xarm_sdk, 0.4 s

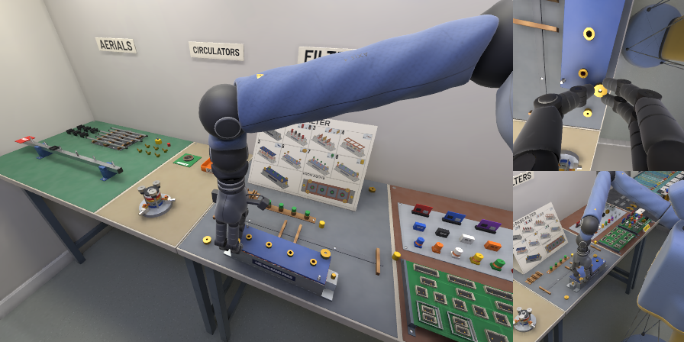R 495 207 87, 0 0 -100, -100 -3 0, 11, tips 0 -18 176, 15 16 177, -15 16 177. Camera 140 27 577, 78 27 -57, 32 -95 0
arm.set_servo_cartesian([495.1, 206.6, 86.6, 180.0, 0.2, -88.1])
arm.set_gripper_position(63)
arm.move_thumb(0.0, -18.0, 176.0)
arm.move_index(15.2, 16.0, 176.9)
arm.move_middle(-15.2, 15.5, 176.8)

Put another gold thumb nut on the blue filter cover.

arm.set_servo_cartesian([495.2, 204.8, 86.8, 179.7, 0.2, -132.1])
arm.set_gripper_position(0)
arm.move_thumb(0.0, -6.9, 171.7)
arm.move_index(15.2, 7.0, 173.4)
arm.move_middle(-15.2, 9.5, 174.3)
